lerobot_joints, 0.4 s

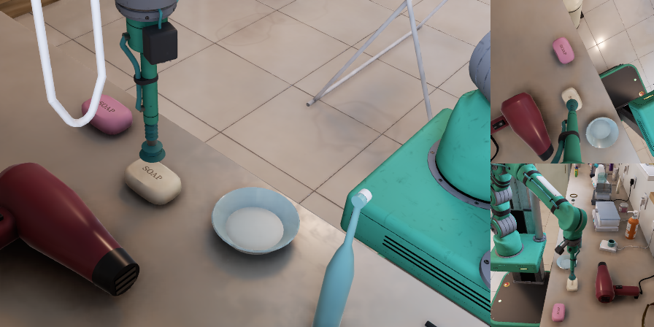R joints -54 9 14 94 -21 74 -129, 358 405 880, 0 0 -100, -31 -95 0, 40. Torso joints 412. Camera -105 814 1425, 45 -59 -67, -75 -66 7
{"j1.pos": -53.6, "j2.pos": 9.1, "j3.pos": 13.8, "j4.pos": 94.4, "j5.pos": -20.5, "j6.pos": 74.1, "j7.pos": -129.4, "grip.pos": 100, "t1.pos": 411.5}

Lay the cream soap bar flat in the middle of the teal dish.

{"j1.pos": -53.5, "j2.pos": 9.8, "j3.pos": 16.0, "j4.pos": 95.7, "j5.pos": -18.7, "j6.pos": 68.7, "j7.pos": -127.7, "grip.pos": 100, "t1.pos": 411.5}
